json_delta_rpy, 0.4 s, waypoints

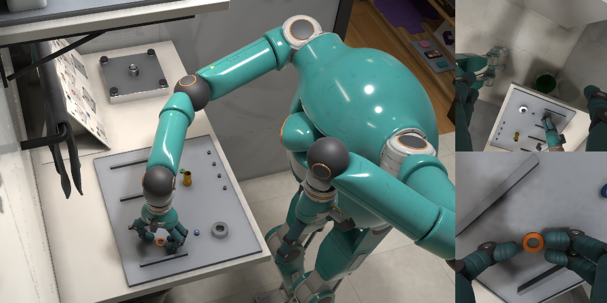R 539 19 13, 0 -1 -100, -76 65 -1, 28, tips 0 -23 129, 12 22 130, -12 22 130. L 339 320 319, -1 0 -100, 96 26 -1, 126, tips 0 75 145, 12 -74 147, -12 -74 147. Base. Camera 849 885 1350, -33 -59 -74, -90 42 6

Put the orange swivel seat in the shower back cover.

{"right": {"position": {"x": -0.4, "y": 0.1, "z": -5.4}, "grip": 0.18, "thumb": {"thumb_x": 0.0, "thumb_y": 4.0, "thumb_z": 0.0}, "index": {"index_x": 0.0, "index_y": -4.0, "index_z": 0.0}, "middle": {"middle_x": 0.0, "middle_y": -4.0, "middle_z": 0.0}}, "left": {"position": {"x": -0.1, "y": -0.1, "z": 0.2}}, "base": {"forward": -0.2, "left": -0.2, "turn_left": 0.0}}
